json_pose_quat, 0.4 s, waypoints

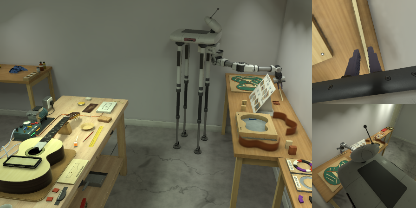R 942 -80 84, 26 15 -95, 95 13 28, 18. Base. Camera 846 -3214 1256, -35 83 -43, 92 38 -1
{"arm": {"position": [0.942, -0.080, 0.084], "rotation": [0.048, 0.645, 0.749, 0.143], "gripper": 0.018}, "base": [0.000, 0.000, 0.000]}

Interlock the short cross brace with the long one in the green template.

{"arm": {"position": [0.958, -0.070, 0.020]}}
